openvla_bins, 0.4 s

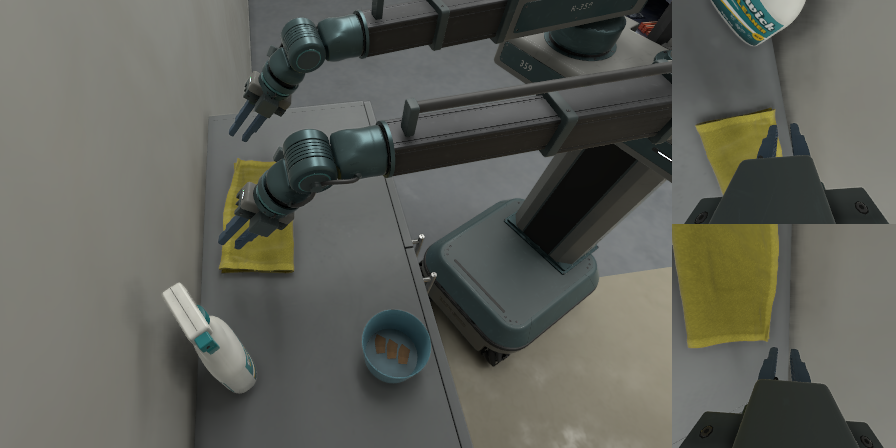R -199 -190 811, -60 46 65, -80 -31 -52, 18. L -178 27 669, -60 46 66, -80 -30 -52, 18. Camera 681, 0 -55 -84

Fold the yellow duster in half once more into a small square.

128 128 128 128 129 127 57 128 128 128 128 129 127 57
